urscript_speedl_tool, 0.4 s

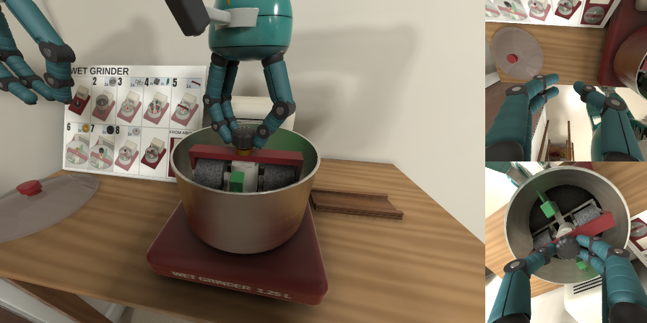R 5 86 209, 0 100 0, -82 0 58, 27, tips 0 -21 145, 12 23 147, -12 23 147. L -257 33 230, 0 100 1, 99 0 -17, 22, tips 0 20 146, 12 -19 147, -12 -19 146. Base. Head -2 32. Camera 276, 0 53 85, 100 0 0

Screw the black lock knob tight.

speedl(in_tool([0.003, 0.002, 0.001, 0.00, 0.00, 1.94]), a=5) # right
rq_move(230) # right
set_thumb([0.000, 0.000, 0.000]) # right
set_index([0.000, 0.000, 0.000]) # right
set_middle([0.000, -0.002, -0.003]) # right
speedl(in_tool([0.000, 0.000, 0.000, 0.00, 0.00, 0.00]), a=5) # left
rq_move(211) # left
set_thumb([0.000, 0.000, 0.000]) # left
set_index([0.000, 0.000, 0.000]) # left
set_middle([0.000, 0.000, 0.000]) # left
set_base([0.000, 0.000, 0.000])
set_head([0.00, 0.00])
